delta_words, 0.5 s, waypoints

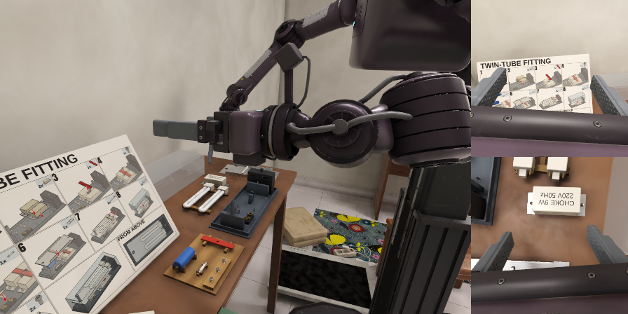R -42 384 972, -11 86 -50, -98 0 22, 96. L -62 94 381, -88 7 47, 47 14 87, 110. Base. Camera 454, 1 35 94, 100 -2 0

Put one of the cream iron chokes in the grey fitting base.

R left 14 near 25 cw 7 L right 0 B500500500
